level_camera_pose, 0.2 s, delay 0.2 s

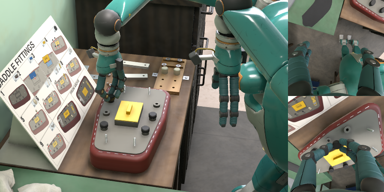R -90 793 1184, 1 100 0, 59 -1 81, 15, tips 0 -17 145, 12 16 146, -12 16 146. L 185 622 908, 0 100 0, -6 0 100, 126, tips 0 75 145, 12 -74 147, -12 -74 147. Base. Camera 912, 1 56 83, 100 -1 0
R477698546501600500559499581015t500500500i500500500m500500500 L546655477500600500494500600126t500500500i500500500m500500500 B500500500

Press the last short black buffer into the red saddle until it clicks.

R474702541500600499557501582000t500507497i500494498m500495499
